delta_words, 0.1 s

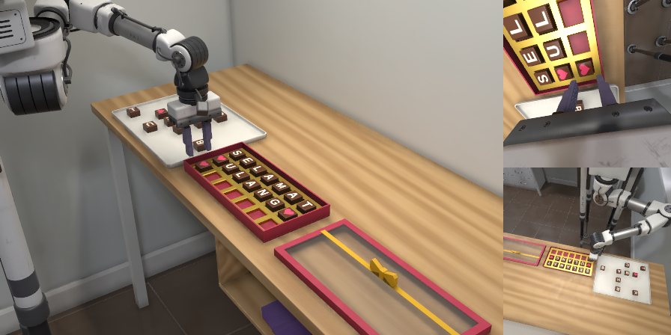R -150 647 1233, 1 100 0, -85 0 -52, 35. Base. Camera 706, -2 50 87, 100 4 0

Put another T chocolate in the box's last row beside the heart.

R left 28 up 10 away 42 tipaway 0 open 7 B500500500
